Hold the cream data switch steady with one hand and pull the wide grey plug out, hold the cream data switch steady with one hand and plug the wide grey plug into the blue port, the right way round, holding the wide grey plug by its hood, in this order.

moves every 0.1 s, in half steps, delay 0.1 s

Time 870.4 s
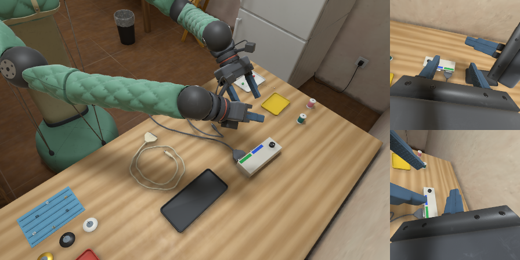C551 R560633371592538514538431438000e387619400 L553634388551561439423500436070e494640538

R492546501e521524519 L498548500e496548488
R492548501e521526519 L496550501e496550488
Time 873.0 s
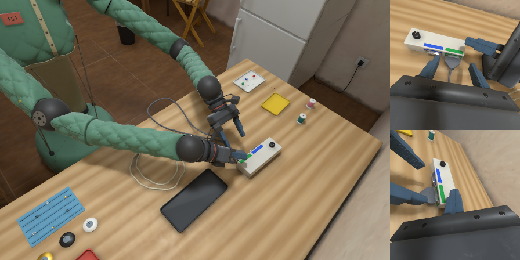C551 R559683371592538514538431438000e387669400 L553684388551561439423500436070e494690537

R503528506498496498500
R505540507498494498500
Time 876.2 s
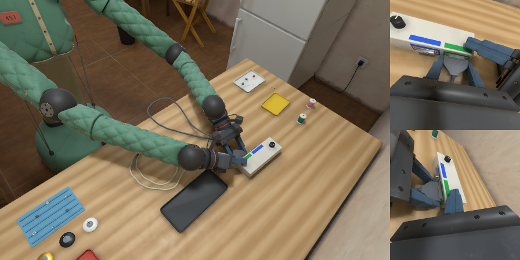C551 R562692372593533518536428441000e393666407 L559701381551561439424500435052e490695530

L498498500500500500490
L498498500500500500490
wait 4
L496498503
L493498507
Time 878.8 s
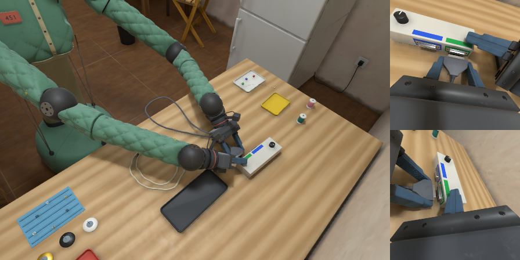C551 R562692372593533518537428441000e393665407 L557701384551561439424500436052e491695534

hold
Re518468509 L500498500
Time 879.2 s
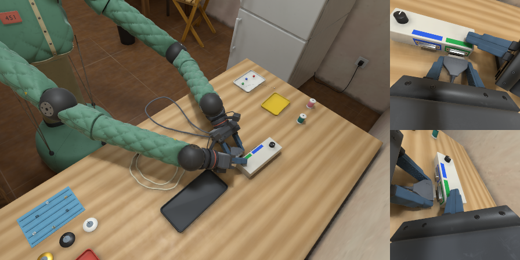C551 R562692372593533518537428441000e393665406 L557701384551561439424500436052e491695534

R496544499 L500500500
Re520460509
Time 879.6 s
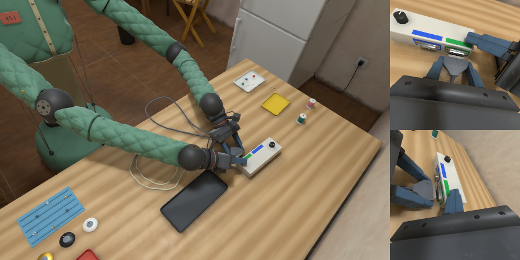C551 R562692372593533518537428441000e392662403 L557701384551561439424500436052e491695534

hold
R496540501e521468517 L500498502
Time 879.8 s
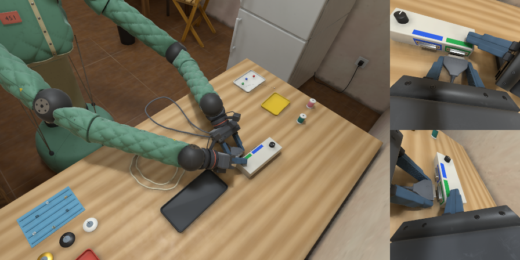C551 R562692372593533518536428440000e392660401 L557701384551561439424500435052e491695534

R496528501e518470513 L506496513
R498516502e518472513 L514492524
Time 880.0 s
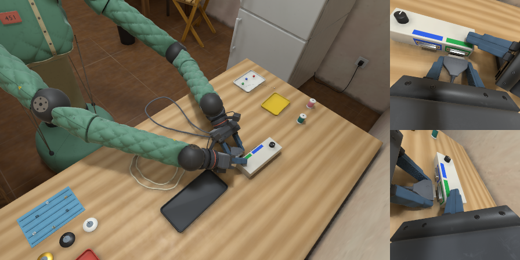C551 R562692372593533518536428440000e391659399 L557701384551561439424500435052e491695534

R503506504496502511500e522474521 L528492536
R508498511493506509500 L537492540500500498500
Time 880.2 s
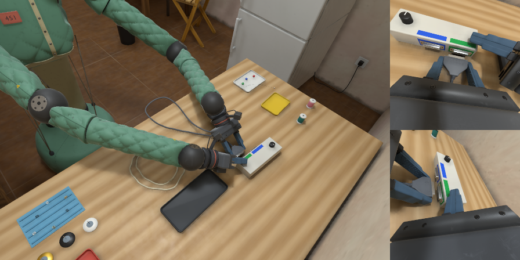C551 R562692372592534517537429440000e391657397 L559701386551561439424500435052e491694536

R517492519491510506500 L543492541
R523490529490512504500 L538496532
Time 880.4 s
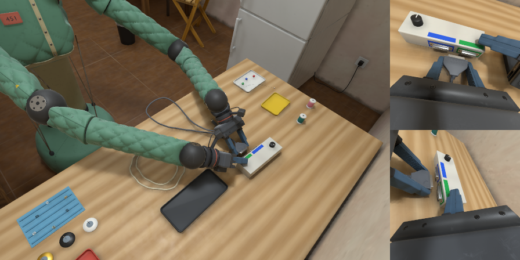C551 R563692372592536515538429441000e390655396 L563701390551561439424500435052e493693540

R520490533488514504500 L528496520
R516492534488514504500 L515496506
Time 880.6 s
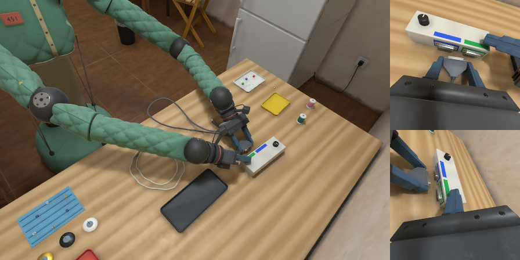C551 R566692374592538510536427442000e392653397 L568701394551561439424500435054e494691543

R508494525490512502500 L508498501
R503496518494510501500 L502500498
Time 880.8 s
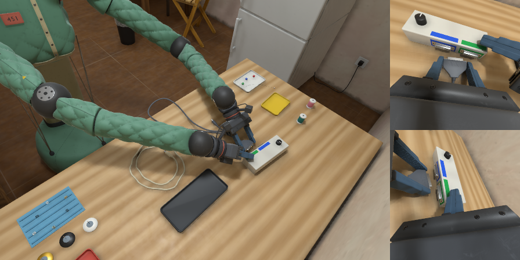C551 R569692377592539504534425443000e395649399 L570701394551561439424500436053e494690543

R498496514
R492498513498502500500
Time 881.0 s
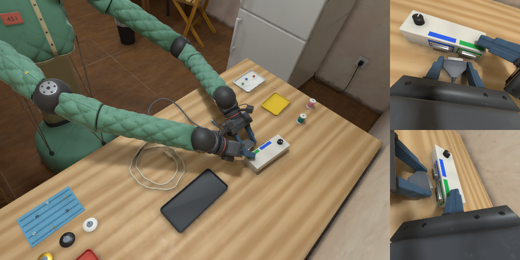C551 R571692378592539500532424444000e396647401 L571701394551561439424500435053e494690543

R487498508
hold
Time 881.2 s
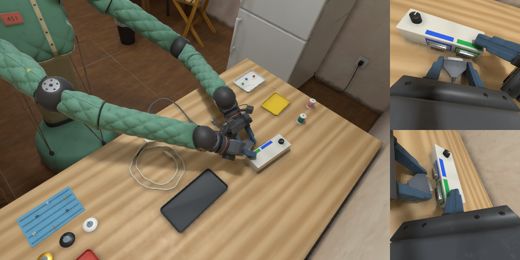C551 R571692379592539499532424444000e397647402 L571701394551561439424500435053e494690543

hold
hold
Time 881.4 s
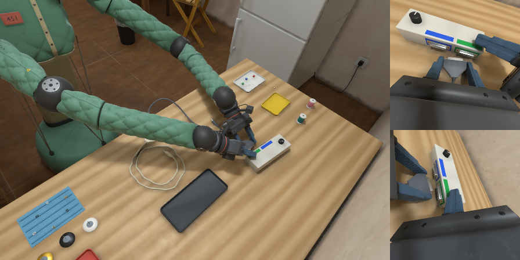C551 R571692379592539499532423444000e397647402 L571701394551561439424500435053e494690542

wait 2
L498496498
hold
R485496509
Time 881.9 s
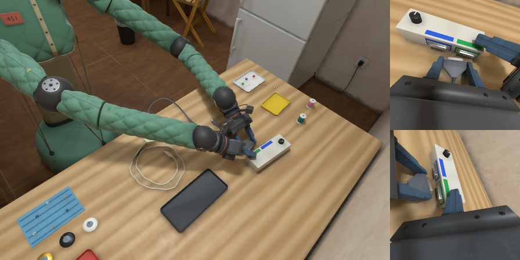C551 R571692379592539499532423444000e397647402 L571701394551561439424500435053e494690542

L498498500
hold
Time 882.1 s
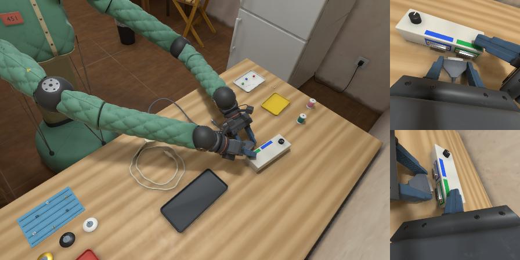C551 R571692379592539499532423444000e397647402 L571701394551561439424500435053e494690542

hold
R481498507 L496492503501508504500
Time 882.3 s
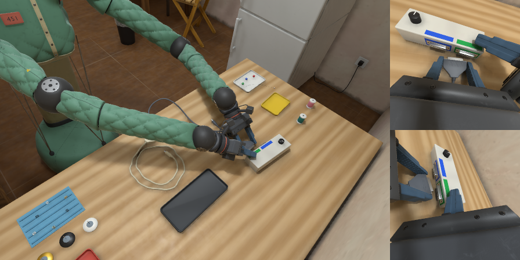C551 R571692379592539499532423444000e397646402 L571702394551561439424500435053e494690542

R476498504 L495488505501516508500
R465500496 L493486509500522512500
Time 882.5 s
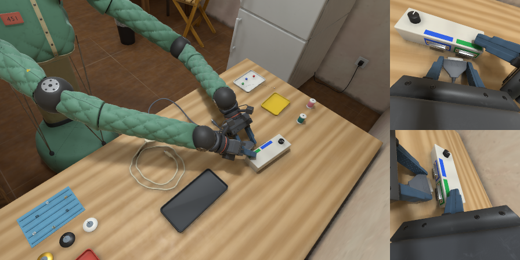C551 R571692379592539499531423444000e396646401 L571702394550561438422500437053e495689543

R453500487 L493486507500524512500e524458510
R448498482 L493488505502518510500e523460506
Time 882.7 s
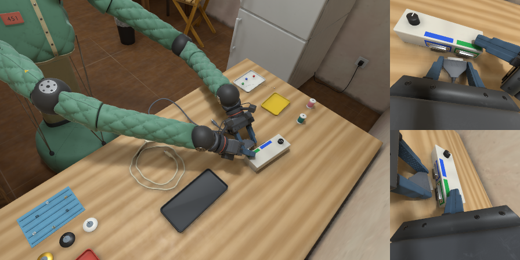C551 R570692379592538499531423444000e395646398 L570701395543563435418496443053e496687545

R451500484 L495492505501512508500
R458500489
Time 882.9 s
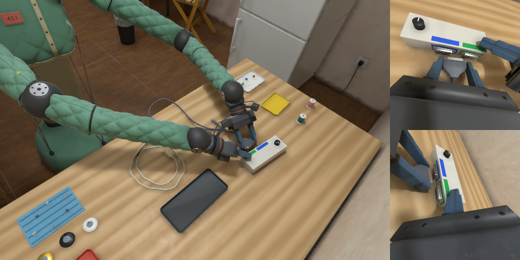C551 R566692377592538499531423444000e390643391 L570699395536565433414494449053e499682547

R466498493 L498494502
R475486498
